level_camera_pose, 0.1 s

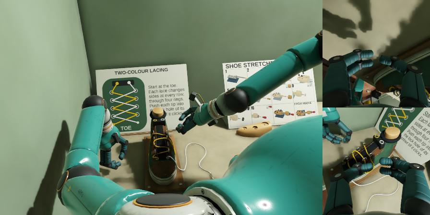R 44 453 794, -68 57 46, 45 -17 88, 13, tips 0 -15 129, 12 14 130, -12 14 131. L -174 561 735, 20 98 10, 49 -18 85, 12, tips 0 15 130, 12 -14 131, -12 -14 131. Base. Camera 613, -2 44 90, 100 5 0
R511613449432557546545483588013t500500500i500500500m500500500 L457640434520598510549482585012t500500500i500500500m500500500 B500500500

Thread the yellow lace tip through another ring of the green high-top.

Ri500500501 L462634437533593516546469583013t500501500
